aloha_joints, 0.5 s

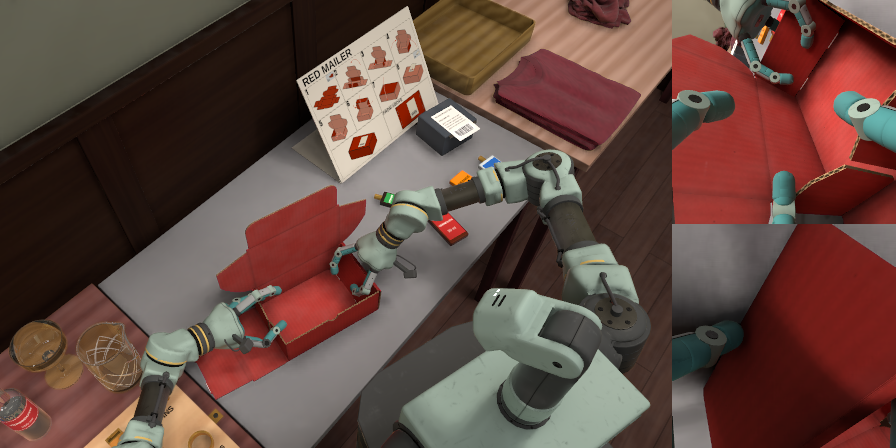R joints 80 38 -102 103 -106 50 139, 494 -56 33, 9 53 -84, -3 85 53, 54, tips 0 -39 145, 20 12 133, -38 21 146. L joints 54 53 -72 88 -45 59 127, 500 141 108, 8 -96 -25, -85 6 -52, 74, tips 0 46 146, 39 -23 147, -39 -22 147. Torso joints 332. Base. Camera -65 337 1185, 50 -32 -81, -54 -84 0
[0.936, 0.933, -1.260, 1.536, -0.784, 1.022, 2.222, 0.52, 0.000, 0.046, 0.146, 0.039, -0.023, 0.147, -0.039, -0.022, 0.147, 1.394, 0.656, -1.781, 1.794, -1.847, 0.865, 2.432, 0.38, 0.000, -0.039, 0.145, 0.020, 0.012, 0.133, -0.038, 0.021, 0.146, 0.332, 0.000, 0.000, 0.000]

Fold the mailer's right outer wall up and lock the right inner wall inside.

[0.927, 0.927, -1.268, 1.523, -0.784, 1.030, 2.226, 0.59, 0.000, 0.048, 0.147, 0.040, -0.023, 0.147, -0.054, -0.012, 0.147, 1.499, 0.555, -1.875, 1.776, -1.936, 1.053, 2.518, 0.27, 0.000, -0.034, 0.143, 0.013, 0.007, 0.130, -0.026, 0.015, 0.143, 0.331, 0.000, 0.000, 0.001]
